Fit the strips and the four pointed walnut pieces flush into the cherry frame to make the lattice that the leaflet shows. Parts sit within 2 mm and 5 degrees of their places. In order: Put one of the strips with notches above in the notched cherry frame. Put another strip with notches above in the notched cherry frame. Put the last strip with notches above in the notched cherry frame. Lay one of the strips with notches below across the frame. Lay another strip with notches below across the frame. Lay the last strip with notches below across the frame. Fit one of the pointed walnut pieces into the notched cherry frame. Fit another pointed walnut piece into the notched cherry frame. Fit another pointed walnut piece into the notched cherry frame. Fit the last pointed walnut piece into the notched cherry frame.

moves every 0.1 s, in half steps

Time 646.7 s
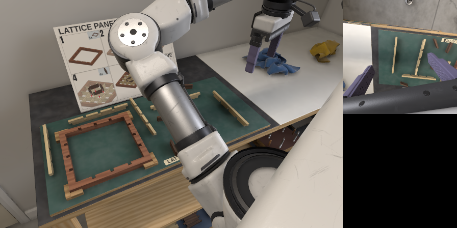C543 R561576387499600500431500428110e484546349

R500500500500500500460
R494502500500502500460
R487504502500504500460
R476512505500506500500
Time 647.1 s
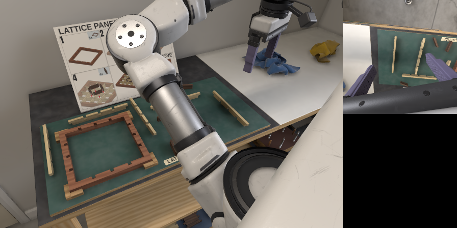C543 R559576387500600500430500429096e483547349

R464524507500510500460
R455538508500512500460
R451548509500514500460
R450558511500514500462
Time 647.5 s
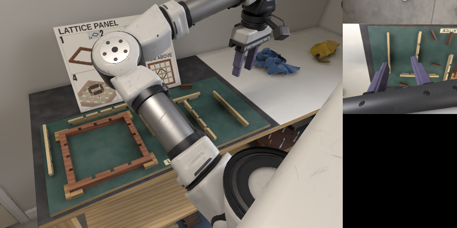C543 R551584388500600500424500435046e476554346

R450566511500514500500
R451572509500514500500e460528472
R451576509500516500500e462518465
R448580510500514500500
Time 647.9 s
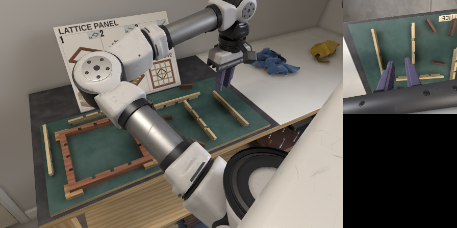C543 R539601391500600500416500445022e467561341

R448588510500514500500
R451590509500514500500
R455586508500512500500
R465570506500510500500
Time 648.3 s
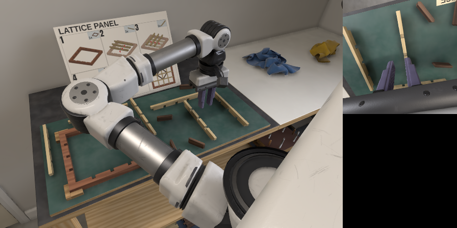C543 R528620393500600500412500453022e460573336

R476550505500508500500
R486530503
hold
hold
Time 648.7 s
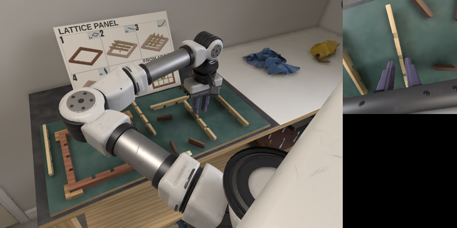C543 R526626394500600500410500456022e458577334

hold
hold
R499524499501502501500
R497548497
R500548497
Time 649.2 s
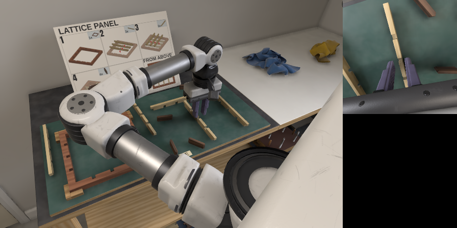C543 R525631393500600500410500457022e457580334

R500532500
R500516500
hold
hold
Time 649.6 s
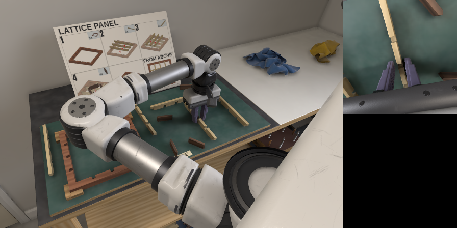C543 R525635393500600500410500457022e457582334

R500500500500500500478
hold
hold
hold
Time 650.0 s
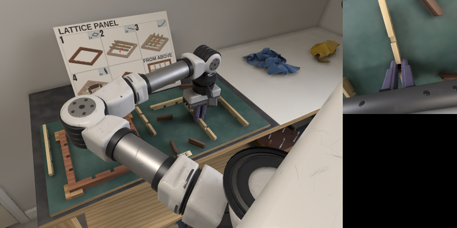C543 R525635393500600500410500457008e457582334

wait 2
R500498500
R500490500
R500478500
R500464500
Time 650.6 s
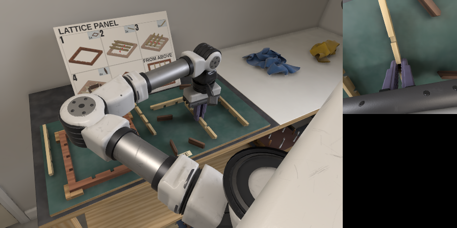C543 R525633393500600501410500457008e457581334

R499458499
R490466493499496501500
R481476488500488500500
R468482479500478500500
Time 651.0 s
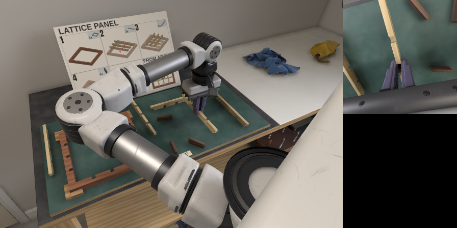C543 R523626392500600500412500453008e456577332

R455484472500472500500
R448486469500466500500
R447490466500464500500
R445494466500464500500
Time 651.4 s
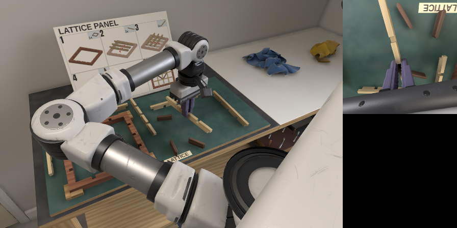C543 R513623385500600501426500433008e451575320

R443496464499464501500
R443498464499464501500
R446500464500464500500
R446502464500464500500
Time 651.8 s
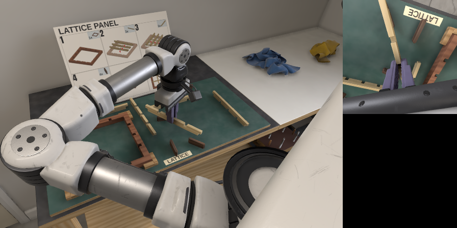C543 R501622378499600501447500415008e447574306

R445502466500464500500
R445504466500464500500
R445504466500464500500
R443506464500464500500
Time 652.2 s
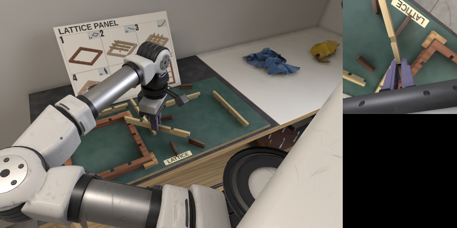C543 R489623370499600501472500404008e445575291

R443506464500464500500
R445506466500464500500
R445506466500464500500
R445508466500464500500
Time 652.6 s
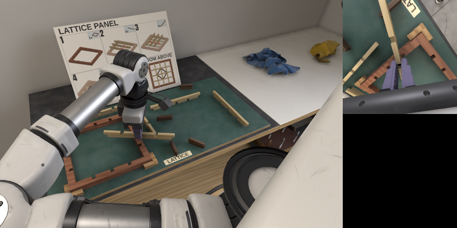C543 R476624362499600501499501400008e445575278

R445508466500464500500
R445508466500464500500
R446508464500464500500
R449506467500466500500
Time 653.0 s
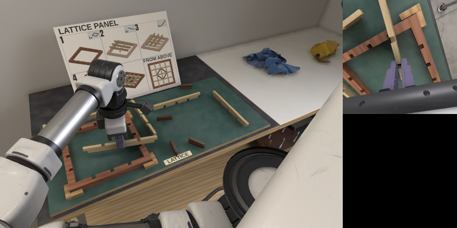C543 R466626356499600501523501403008e447576266

R453506471499470501500
R465506476499476501500
R477504484500484500500
R488500492
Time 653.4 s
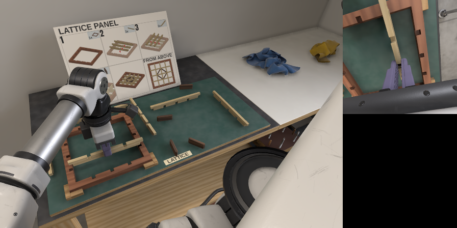C543 R456627350499600501544501410008e448577260

R496500499500498500500e499510499
Re499506501
hold
hold
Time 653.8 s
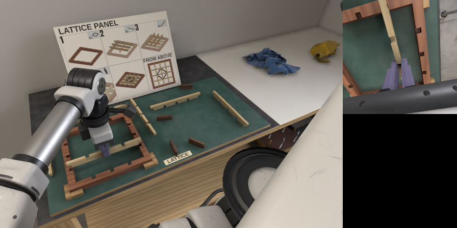C543 R456627350499600500545501411008e448578259

hold
hold
R500508500
R499516501499498499500
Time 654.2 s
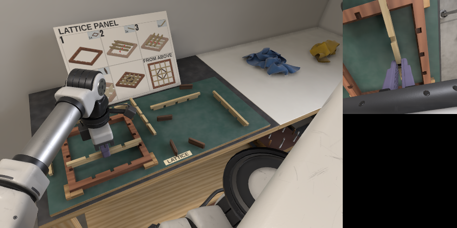C543 R456628350499600500545501410008e448578259

R499518501
R499516501
R500514500
R500512500
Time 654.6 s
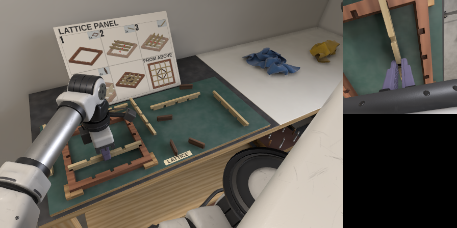C543 R456631350500600500545500411008e448579260

R500508500
R500506500
R500508500
R500510500
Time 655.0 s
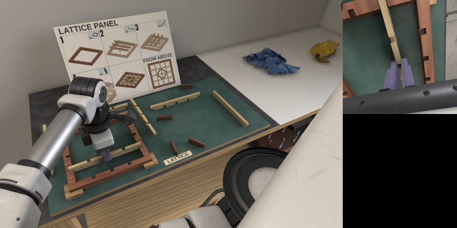C543 R456634350500600500545500411008e448580260

R500512500
R500512500
R500508500
hold
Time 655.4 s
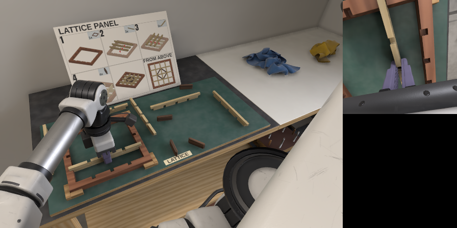C543 R456636350500600500545500411008e448581260

hold
R500486500
R500472500
R500466500
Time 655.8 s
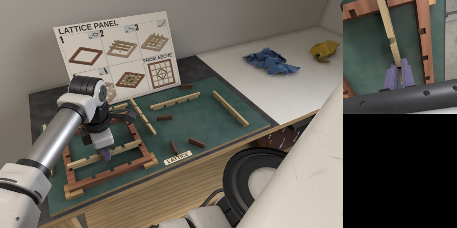C543 R456633350500600500545500411008e448580260

R503468500
R513474509
R529484521
R551490536
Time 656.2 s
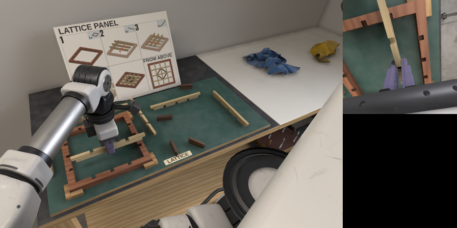C543 R460627353500600500546500411008e448577263

R570492548
R582494556
R586498560
R588502561
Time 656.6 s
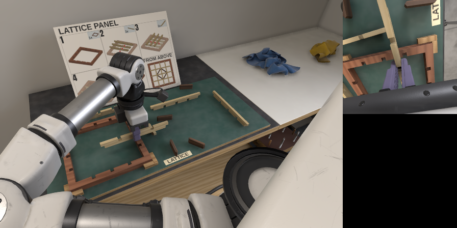C543 R478626365499600500545500411008e445573278

R589504559
R589506559
R588506561
R588506561e518500605
